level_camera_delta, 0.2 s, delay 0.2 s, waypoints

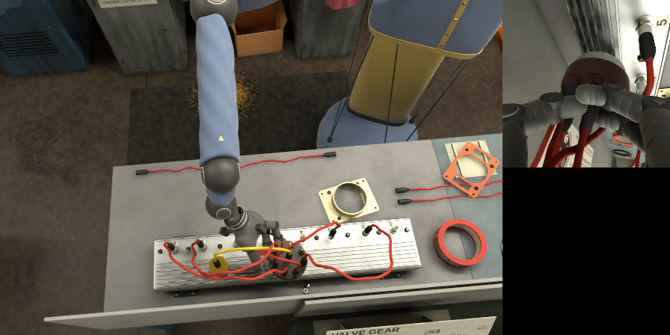R 25 1155 251, 48 83 -29, 24 19 95, 0, tips 0 -10 158, 15 -2 156, -15 19 162. Base. Camera 1350, -3 91 41, 100 3 0

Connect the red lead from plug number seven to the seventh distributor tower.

R499510501500500500500t500520485i500490492m500475486 B500500499
